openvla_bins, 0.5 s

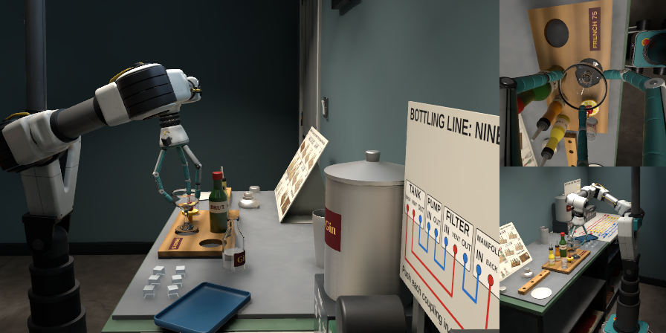R -186 82 1337, 18 97 16, -82 5 58, 76, tips 0 -44 199, 38 23 199, -39 22 199. Base. Camera 481, -2 -98 -19

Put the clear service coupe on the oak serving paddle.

129 137 130 128 128 128 89 128 128 128 128 128 128 128 128 128 128 128 128
